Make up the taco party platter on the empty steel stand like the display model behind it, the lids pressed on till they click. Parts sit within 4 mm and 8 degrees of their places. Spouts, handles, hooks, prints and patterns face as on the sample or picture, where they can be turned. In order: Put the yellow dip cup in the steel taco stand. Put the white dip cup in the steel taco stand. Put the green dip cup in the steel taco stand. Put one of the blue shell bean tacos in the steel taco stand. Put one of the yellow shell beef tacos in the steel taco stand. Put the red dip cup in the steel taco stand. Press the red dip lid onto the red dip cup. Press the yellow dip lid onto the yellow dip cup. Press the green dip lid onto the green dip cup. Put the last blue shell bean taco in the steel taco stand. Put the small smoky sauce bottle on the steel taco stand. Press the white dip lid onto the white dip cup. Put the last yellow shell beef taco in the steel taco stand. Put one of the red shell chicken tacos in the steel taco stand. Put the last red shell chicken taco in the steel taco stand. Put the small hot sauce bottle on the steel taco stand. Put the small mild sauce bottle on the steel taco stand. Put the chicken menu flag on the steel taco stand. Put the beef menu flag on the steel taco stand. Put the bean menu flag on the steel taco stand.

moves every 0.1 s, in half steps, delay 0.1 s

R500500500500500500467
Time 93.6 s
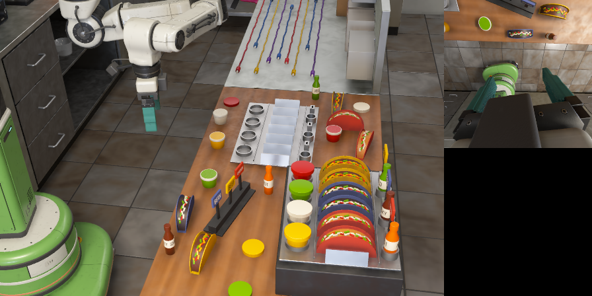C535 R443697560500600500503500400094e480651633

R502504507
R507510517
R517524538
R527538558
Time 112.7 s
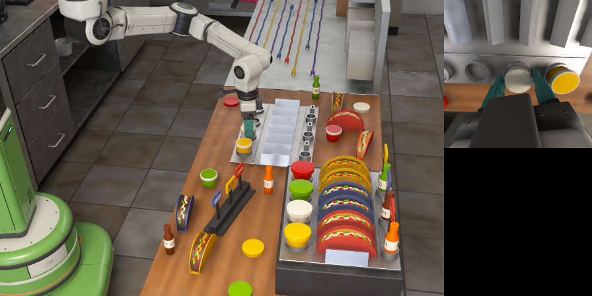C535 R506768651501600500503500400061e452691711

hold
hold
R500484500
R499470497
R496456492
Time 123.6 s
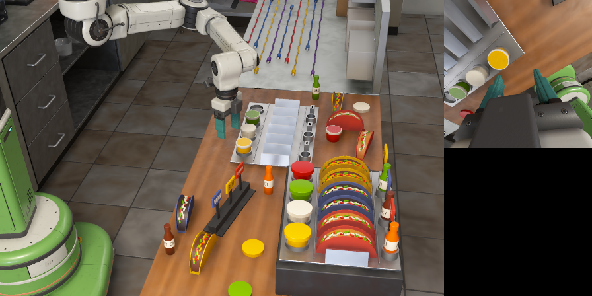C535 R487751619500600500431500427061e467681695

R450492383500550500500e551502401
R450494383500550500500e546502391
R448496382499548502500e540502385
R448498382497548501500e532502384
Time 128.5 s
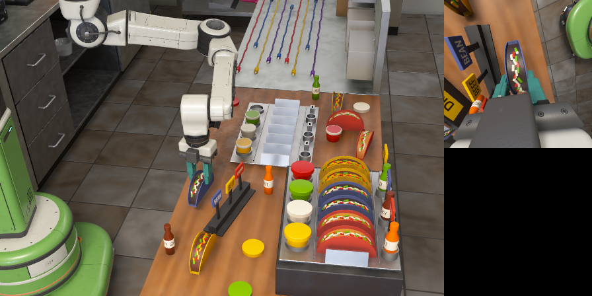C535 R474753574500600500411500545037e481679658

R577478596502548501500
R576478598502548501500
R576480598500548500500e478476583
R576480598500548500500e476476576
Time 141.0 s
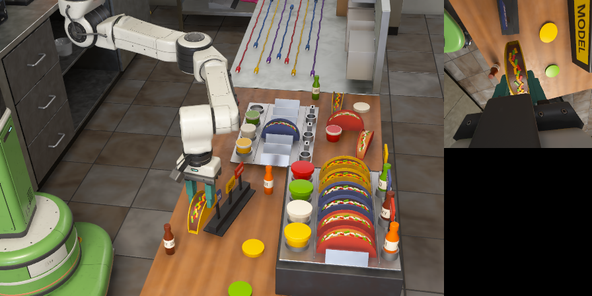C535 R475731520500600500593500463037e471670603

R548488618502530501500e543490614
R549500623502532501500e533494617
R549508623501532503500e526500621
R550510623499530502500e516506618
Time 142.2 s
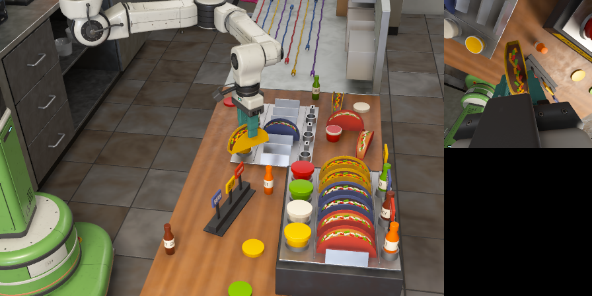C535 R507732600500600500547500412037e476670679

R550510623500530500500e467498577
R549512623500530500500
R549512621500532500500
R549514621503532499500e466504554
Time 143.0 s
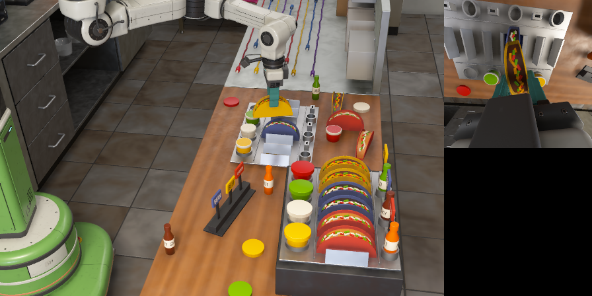C535 R527739650500600500506500400037e464672702

R543540608501528498500e492522510
R537550595500526500500e495528502
R526558564501518498500
R514562534503510499500
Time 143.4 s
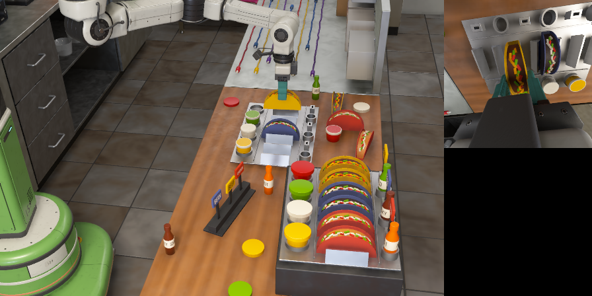C535 R537748673500600500485500401037e462677704

R507550511
R502536501
R501518498
hold
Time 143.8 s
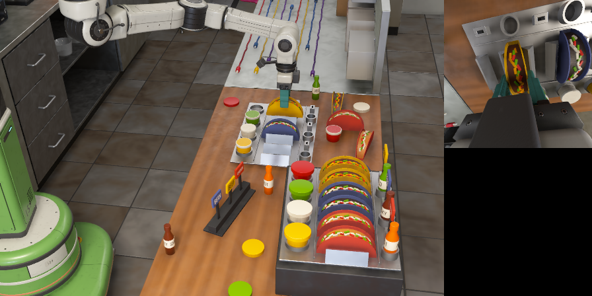C535 R539759678500600501481501402037e462684702

hold
hold
R500502500
R500506500
R498508499
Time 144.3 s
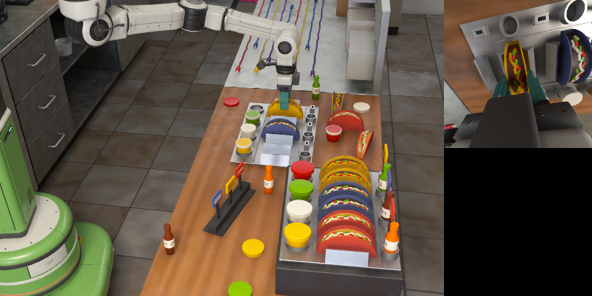C535 R539760678500600501481501402037e462684702

R498508499
R500510500
R500510500
R500508500
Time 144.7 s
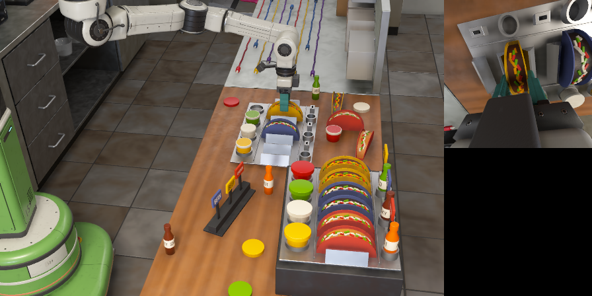C535 R539762678500600501481501402037e462685702

hold
hold
R498500499500500500508
hold
hold
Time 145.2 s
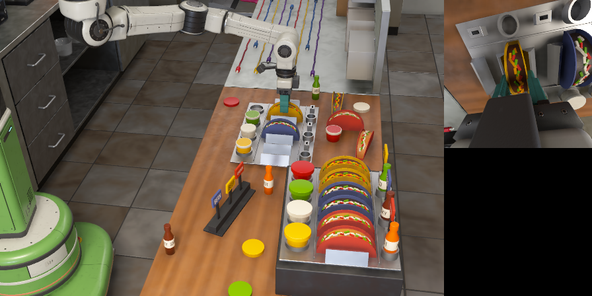C535 R539763678500600501481501402037e462686702

R500500500
hold
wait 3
R500486500
R500470500
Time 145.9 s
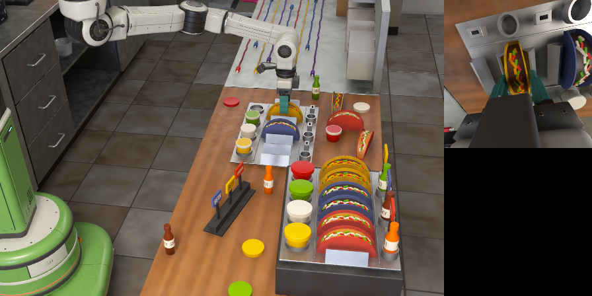C535 R539763678500600501481501402045e462686702

R500448500e501466509
R500436500
R500442500
R498460499
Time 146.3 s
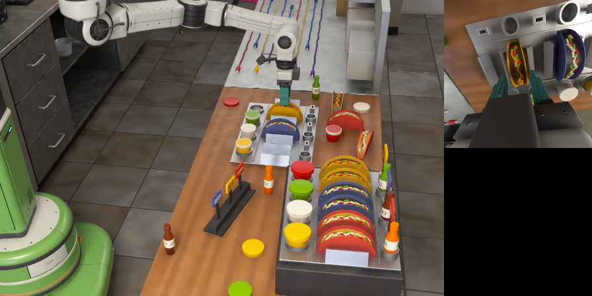C535 R539753678500600501481501402045e462680704

R498480499
hold
hold
hold
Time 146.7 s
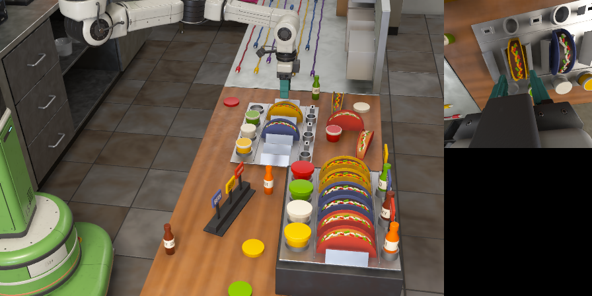C535 R539748678500600501481501402045e461677704

hold
B504495500
B510487500
B517479500
B523472500
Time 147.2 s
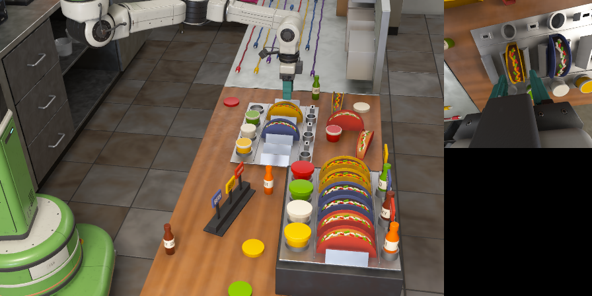C535 R542748674500600501481501402045e464677702

B527466500
B530462500
B532460500
B533460500
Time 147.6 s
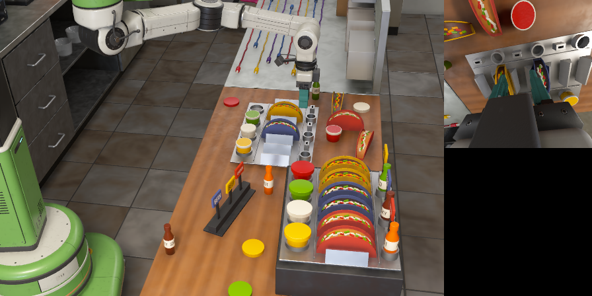C535 R555748658500600501481501402045e476677687

B531462500
B527466501
B522472500
B517479500
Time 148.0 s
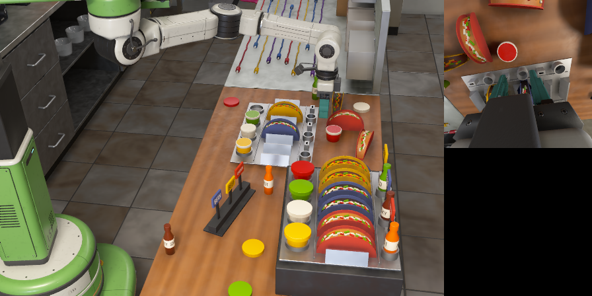C535 R568748643500600501481501402045e490677671

B510488500
hold
hold
hold
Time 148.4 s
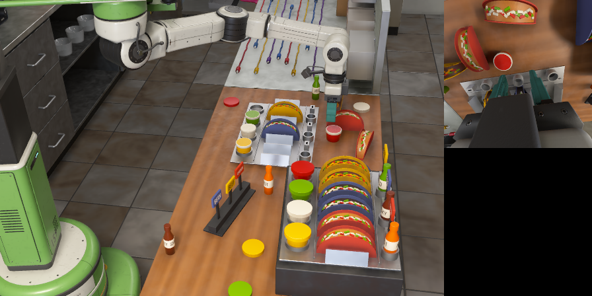C535 R572748639500600501481501402045e495677665

hold
R502506505500500500516
R506514513
R512526521
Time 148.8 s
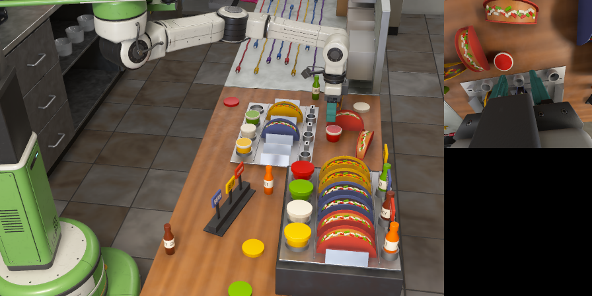C535 R573749639500600501481501402045e495678665

R515538529
R517546531498500499500
R517544531
R511534523500500500500
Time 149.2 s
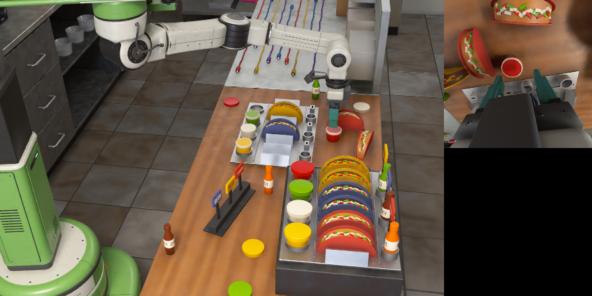C535 R576757645500600500481500402061e496682663

R507522511
R501510503
hold
hold
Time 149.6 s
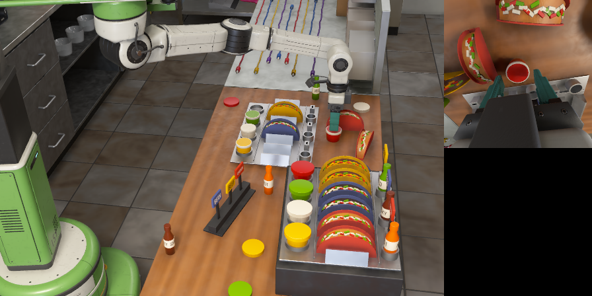C535 R577761648500600500481500402061e497686660

hold
R500506500
R500516500
R500530500
R500536500
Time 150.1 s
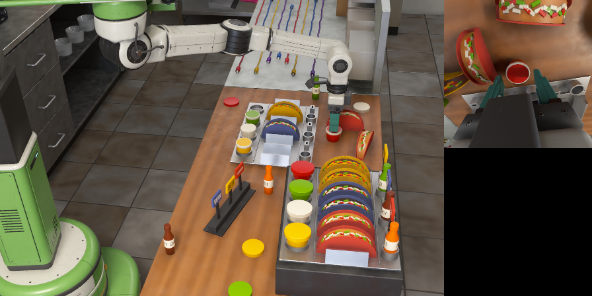C535 R577764648500600500481500402061e497688659

R500532500
R500522500
hold
hold
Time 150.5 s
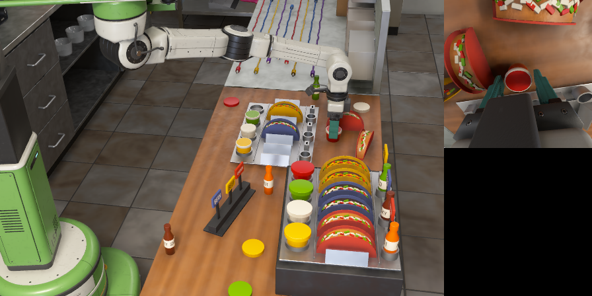C535 R577770648500600500481500402061e498691657

hold
R500500500500500500493
hold
hold
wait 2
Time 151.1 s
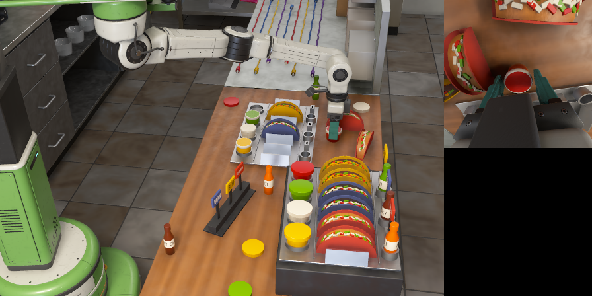C535 R577770648500600500481500402061e498691657

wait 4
R500498500500500500497
R500498500500500500497
hold
hold
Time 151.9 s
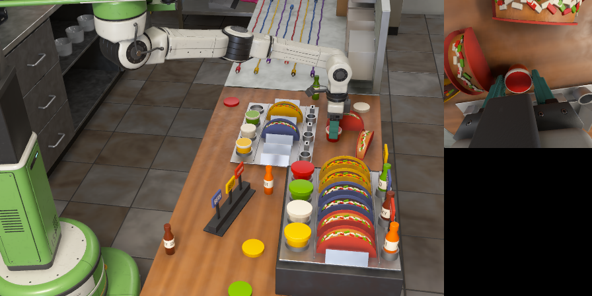C535 R577770648500600500481500402053e498690657

hold
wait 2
R498486499
R497470501
R494442506e493462527
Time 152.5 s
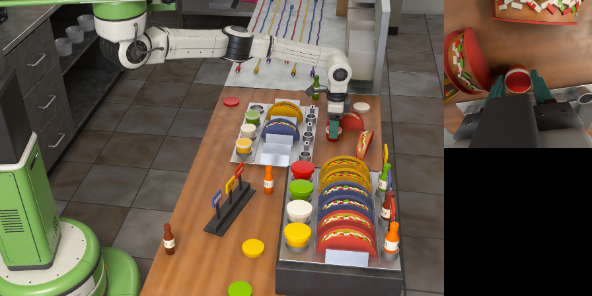C535 R577769648500600500481500402052e498690657

R483420511
R462408529
R440412545
R421428557
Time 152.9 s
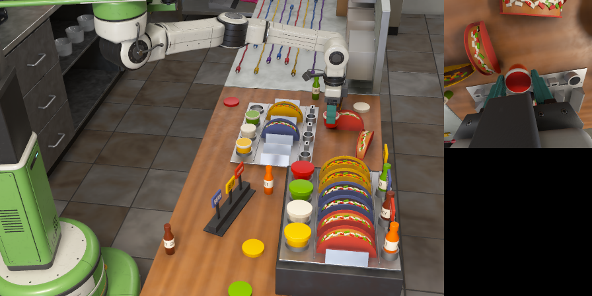C535 R571752652500600500481500402052e489679671

R409444566e408490582
R401462572e402514574
R398476575e397518566
R398488575e393510558
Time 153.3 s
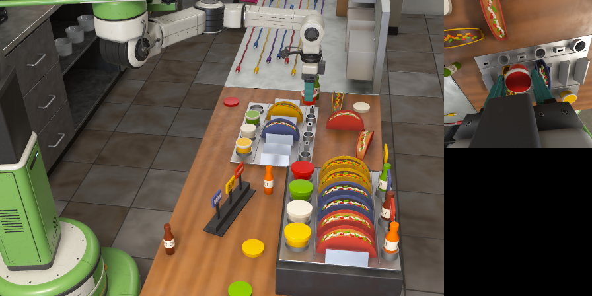C535 R552741666500600500481500402052e469679688

R397494577e394504550
R398508575e393508541
R400522573e396512532
R409544566e406522520
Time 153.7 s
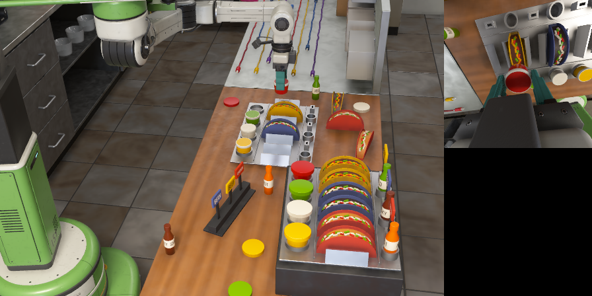C535 R530741682500600500481500402052e446681697

R423564556e425532510
R447578537e447540501
R469578521e472540495
R486562510
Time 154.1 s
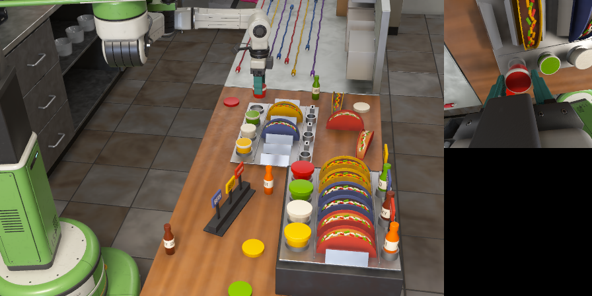C535 R516756693500600500481500402052e433689697

R497540503
R500518500
hold
hold
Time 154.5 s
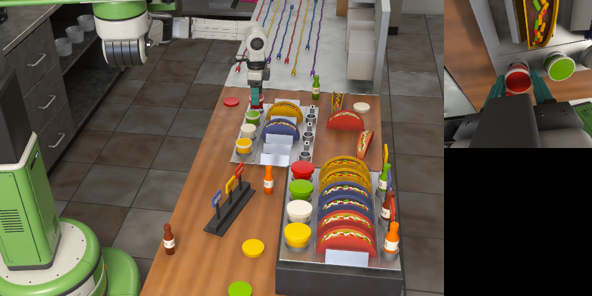C535 R515763694500600500481500402052e433692697

hold
R500500500
R500504500
R500506500
R500508500
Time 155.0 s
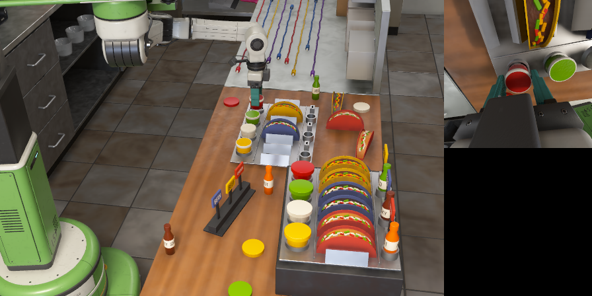C535 R515764694500600500481500402052e433692696

R500508500
R498508499
R498508499
R500508500
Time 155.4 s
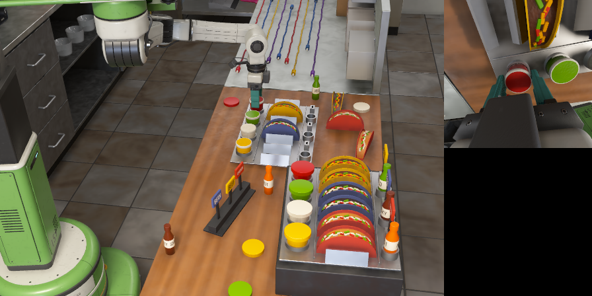C535 R515766694500600500481500402052e433693696

R500508500
R500508500
R500506500
hold
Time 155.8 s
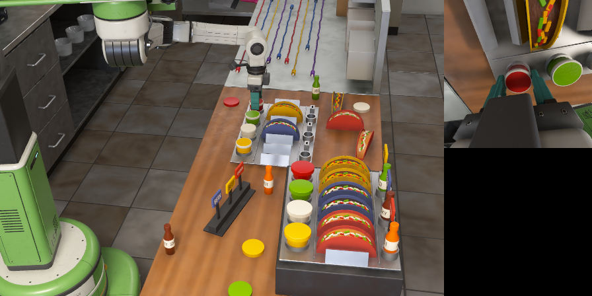C535 R515768694500600500481500402052e433694696

hold
R500500500500500500509
hold
hold
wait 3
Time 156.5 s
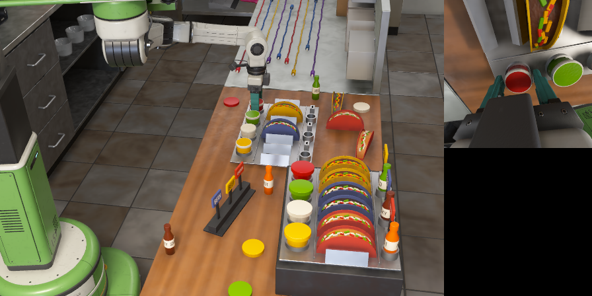C535 R515768694500600500481500402061e433694696

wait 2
R500486500500500500507
R500474500
R495462502
R489460509
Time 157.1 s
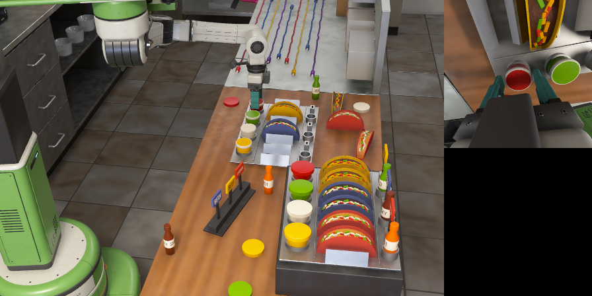C535 R515765694500600500481500402061e433693696

R470468526e467476510
R447482543e446482509
R427500559e433494504
R420514567e426500500
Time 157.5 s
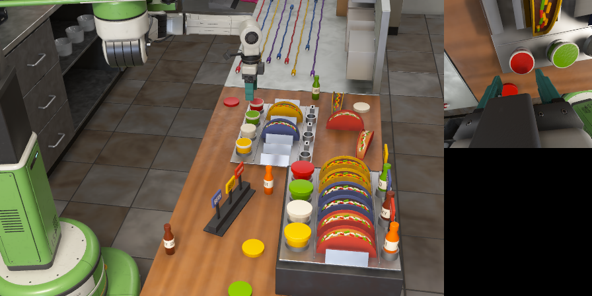C535 R506759701500600500481500402068e422689698

R428530562
R446540547
R468538525
R487530508
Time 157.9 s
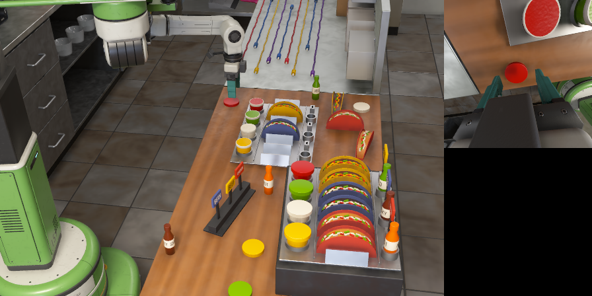C535 R493766712500600500481500402068e413692697

R497516503
R499504502
hold
hold
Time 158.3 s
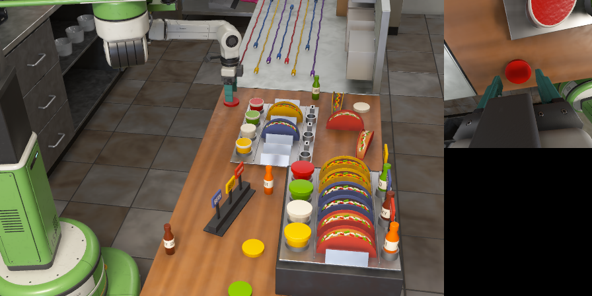C535 R492769713500600500481500402068e413693696

R500506500
R500514500
R500524500
R500528500
R500526500
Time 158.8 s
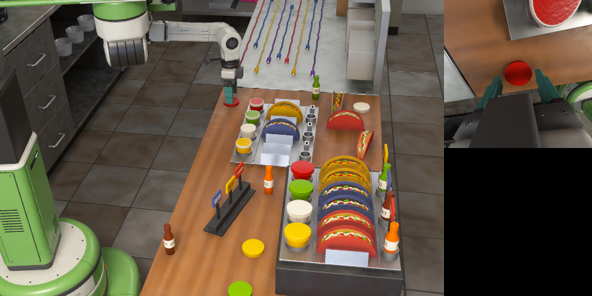C535 R492772713500600500481500402068e413696696

R500518500
hold
hold
hold
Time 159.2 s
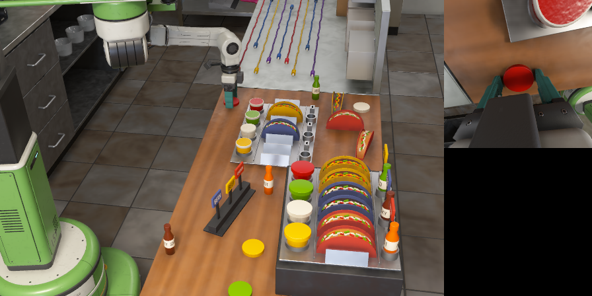C535 R492776713500600500481500402068e414697695

R498500499500500500486
hold
hold
hold
hold
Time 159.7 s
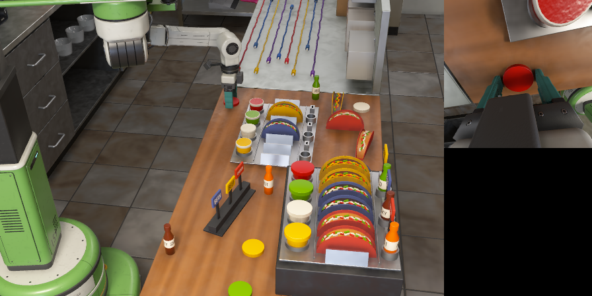C535 R492776713500600500481500402066e413697695

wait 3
R500498500500500500495
hold
hold
R501500498
hold
R500494500
R500482500
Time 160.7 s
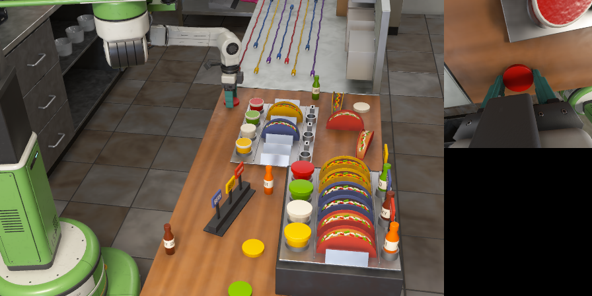C535 R492775713500600500481500402058e414697695

R504462495e497474508
R512442489
R529430476
R551432456
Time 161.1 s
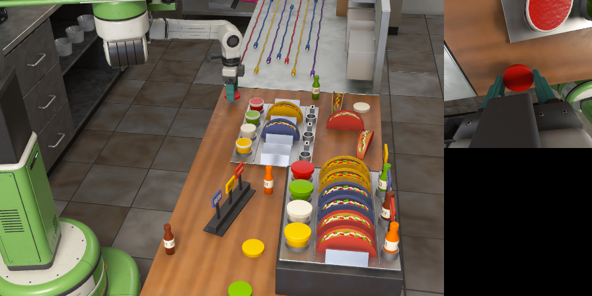C535 R494766711500600500481500402058e413693697

R569446441
R578464434e568484505
R570488439e568494500
R552510454e553508495
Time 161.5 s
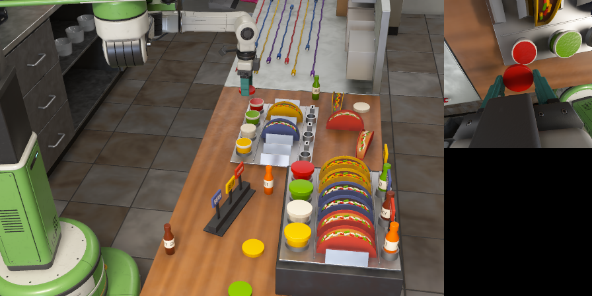C535 R508756699500600500481500402058e425688698

R533526473e534516493
R515528486
R504522495
hold
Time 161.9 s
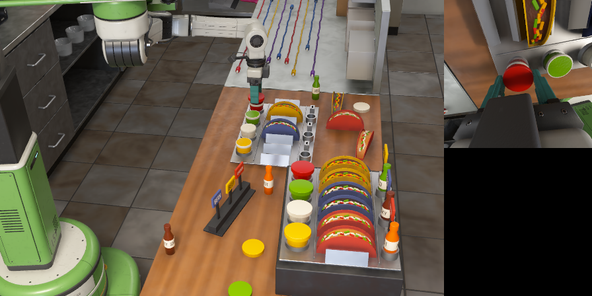C535 R514761694500600500481500402058e433690697

hold
hold
R499504502
R500508500
R500508500
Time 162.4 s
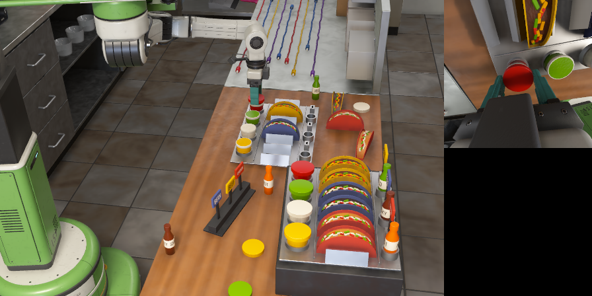C535 R514763694500600500481500402058e433691697

R500508500
R500508500
R500508500
R500508500
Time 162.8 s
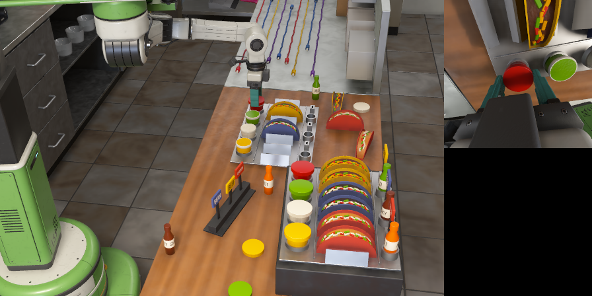C535 R514764694500600500481500402058e433692696

R500508500
R500508500
R500508500
R500510500
R500508500
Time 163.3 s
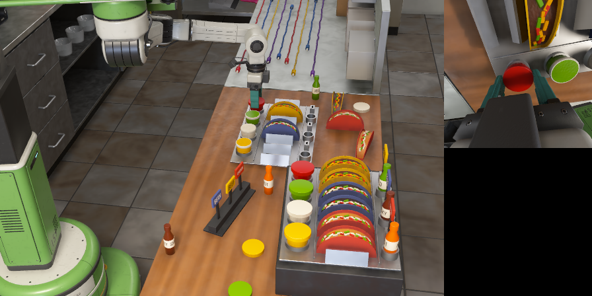C535 R514765694500600500481500402058e433693696

R500504500
R500498500
hold
hold
hold
R500498500500500500510
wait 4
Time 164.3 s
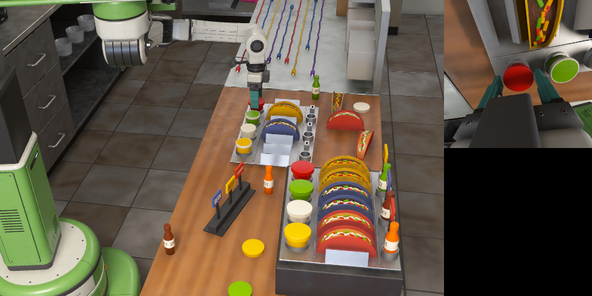C535 R515765694500600500481500402068e433693696

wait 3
R498484499
R499470496
R498458480
R498454457500498500500e495476507
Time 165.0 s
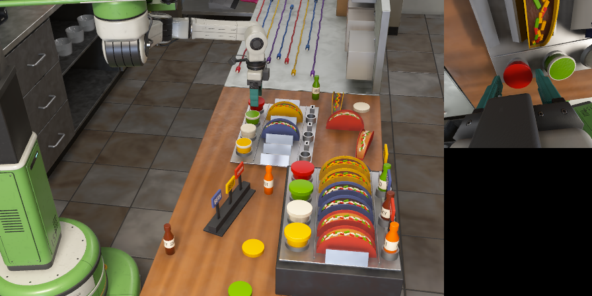C535 R514761693500600500481500402068e433691697

R495454422e502478505
R494460394500498500500e512486502
R493468379500498500500e524496498
R493474373e536504493
